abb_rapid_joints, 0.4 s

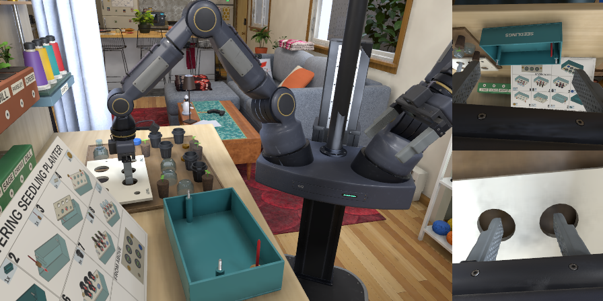R joints 35 28 -22 90 -2 47 0, 330 -573 894, 0 0 -100, 79 61 0, 60. L joints -2 -2 8 118 23 47 -72, 386 87 1123, 28 -62 -74, 91 40 0, 110. Torso joints 528. Base. Camera 1045 -21 1364, -86 -29 -41, -33 94 2
T_ROB_R: MoveAbsJ [35.3,27.6,-22.3,90.4,-2.1,46.9,-0.2], vmax, fine, tool0;
T_ROB_R: g_MoveTo 59.7;
T_ROB_L: MoveAbsJ [-2.4,-2.5,7.9,117.7,22.7,46.9,-72.0], vmax, fine, tool0;
T_ROB_L: g_MoveTo 110.0;
Set_torso [527.7];
Set_base [0.0,0.0,0.0];

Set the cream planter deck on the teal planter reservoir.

T_ROB_R: MoveAbsJ [35.3,27.8,-22.3,90.3,-2.1,47.1,-0.2], vmax, fine, tool0;
T_ROB_R: g_MoveTo 15.5;
T_ROB_L: MoveAbsJ [-2.4,-2.4,7.9,117.7,22.8,46.9,-72.0], vmax, fine, tool0;
Set_base [0.0,0.1,0.0];
